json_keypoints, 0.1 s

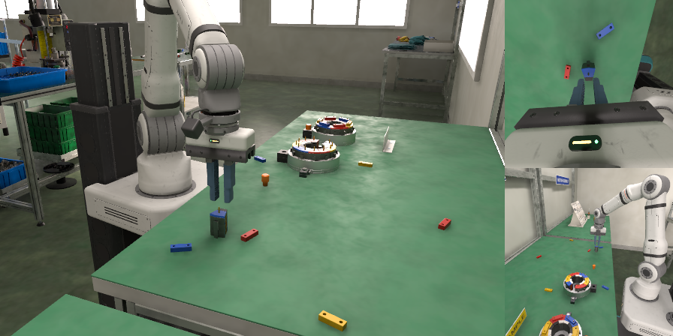R 424 -231 76, 0 1 -100, -97 -23 0, 16. Base. Camera 848 -796 389, -50 79 -35, 84 54 1
{"arm": {"points": [424.2, -231.3, 196.3, 441.8, -226.5, 76.3, 406.4, -234.7, 76.3]}, "base": [0.0, 0.0, 0.000]}

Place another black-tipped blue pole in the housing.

{"arm": {"points": [426.7, -241.2, 194.5, 444.2, -238.5, 74.4, 408.5, -245.3, 74.5]}, "base": [0.2, 0.0, 0.000]}
